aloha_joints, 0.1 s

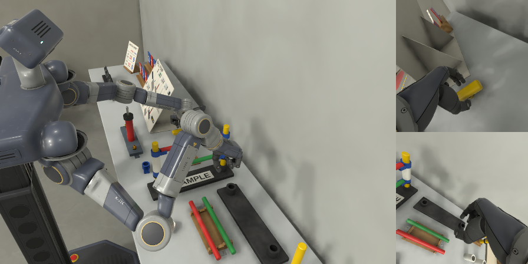R joints 46 68 -45 98 47 -102 24, 541 -271 344, 0 0 -100, 100 -1 0, 17, tips 15 24 124, 15 70 125, 6 44 74, -10 40 66, -22 39 59. L joints 23 68 -93 31 44 -81 110, 618 383 43, -2 0 -100, 1 -100 0, 46, tips 15 -16 124, 24 -77 125, 6 -77 125, -10 -40 66, -22 -39 60. Torso joints 601. Base. Camera 168 -906 1012, 32 74 -59, 93 -38 2
[0.409, 1.192, -1.622, 0.547, 0.769, -1.409, 1.915, 0.48, 0.015, -0.016, 0.124, 0.024, -0.077, 0.125, 0.006, -0.077, 0.125, -0.010, -0.040, 0.066, -0.022, -0.039, 0.060, 0.796, 1.188, -0.783, 1.708, 0.817, -1.779, 0.419, 0.18, 0.015, 0.024, 0.124, 0.015, 0.070, 0.125, 0.006, 0.044, 0.074, -0.010, 0.040, 0.066, -0.022, 0.039, 0.059, 0.601, 0.000, 0.000, 0.000]

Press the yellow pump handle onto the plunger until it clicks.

[0.392, 1.175, -1.618, 0.514, 0.762, -1.384, 1.916, 0.48, 0.015, -0.017, 0.124, 0.024, -0.077, 0.125, 0.006, -0.077, 0.125, -0.010, -0.040, 0.066, -0.021, -0.039, 0.059, 0.797, 1.187, -0.782, 1.710, 0.817, -1.780, 0.419, 0.18, 0.015, 0.024, 0.125, 0.015, 0.069, 0.125, 0.006, 0.044, 0.074, -0.010, 0.040, 0.066, -0.022, 0.039, 0.059, 0.601, 0.000, 0.000, 0.000]
